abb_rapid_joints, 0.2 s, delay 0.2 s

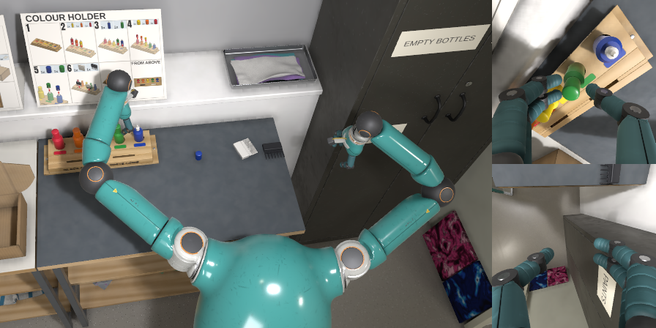R joints 140 85 -58 113 114 -107 53, 451 -220 222, 25 6 -97, 94 22 25, 53, tips 0 -36 145, 12 34 147, -12 34 147. L joints 126 92 -74 73 -87 105 -117, 560 503 113, 3 11 -99, -58 -80 -11, 31, tips 0 25 145, 12 -24 147, -12 -24 146. Torso joints 272. Base. Camera -494 200 1526, 56 -8 -83, 3 -99 11
T_ROB_R: MoveAbsJ [140.3,85.1,-58.0,113.2,113.5,-107.3,53.3], vmax, fine, tool0;
T_ROB_R: g_MoveTo 52.7;
T_ROB_R: Set_thumb [0.0,-35.6,145.3];
T_ROB_R: Set_index [11.5,34.1,146.6];
T_ROB_R: Set_middle [-11.5,34.1,146.6];
T_ROB_L: MoveAbsJ [125.6,92.1,-73.5,72.6,-87.1,105.3,-116.8], vmax, fine, tool0;
T_ROB_L: g_MoveTo 31.3;
T_ROB_L: Set_thumb [0.0,24.5,145.3];
T_ROB_L: Set_index [11.5,-23.7,146.5];
T_ROB_L: Set_middle [-11.5,-24.0,146.4];
Set_torso [272.5];
Set_base [0.0,0.0,0.0];

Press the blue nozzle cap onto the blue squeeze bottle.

T_ROB_R: g_MoveTo 53.3;
T_ROB_R: Set_thumb [0.0,-35.1,145.3];
T_ROB_R: Set_index [11.5,33.7,146.7];
T_ROB_R: Set_middle [-11.5,33.6,146.7];
T_ROB_L: MoveAbsJ [128.2,91.7,-71.9,74.4,-86.9,109.1,-114.3], vmax, fine, tool0;
T_ROB_L: g_MoveTo 34.2;
T_ROB_L: Set_thumb [0.0,26.0,145.3];
T_ROB_L: Set_index [11.5,-24.1,146.6];
T_ROB_L: Set_middle [-11.5,-24.6,146.4];
Set_base [-0.1,0.1,0.0];
